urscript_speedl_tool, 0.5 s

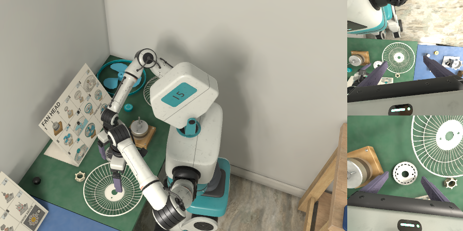R -214 1571 1007, 0 100 0, -71 0 -70, 117. L -132 1301 724, 0 100 0, -16 0 -99, 128. Base. Camera 1622, 4 79 61, 100 -5 0

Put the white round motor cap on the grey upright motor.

speedl(in_tool([0.002, 0.001, 0.029, 0.00, 0.00, 0.00]), a=5) # right
rq_move(22) # right
speedl(in_tool([0.000, 0.000, 0.000, 0.00, 0.00, 0.00]), a=5) # left
rq_move(0) # left
set_base([0.000, 0.000, 0.000])
